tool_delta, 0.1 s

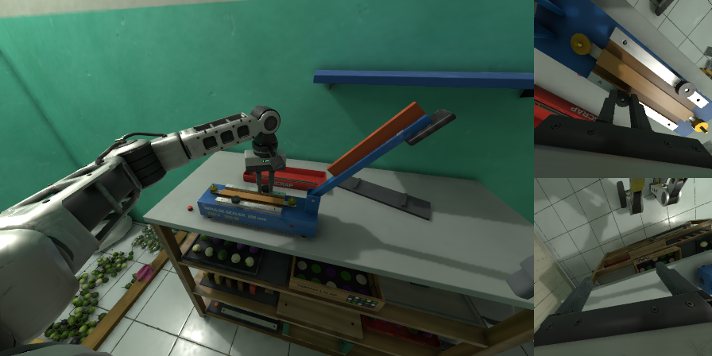R 338 206 74, 0 100 0, -93 0 38, 110. L -5 334 443, 0 100 0, -99 0 -13, 23. Base. Camera 427, 0 56 83, 100 0 0

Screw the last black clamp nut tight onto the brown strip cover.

R500500500 L499500500500500558477 B500500500
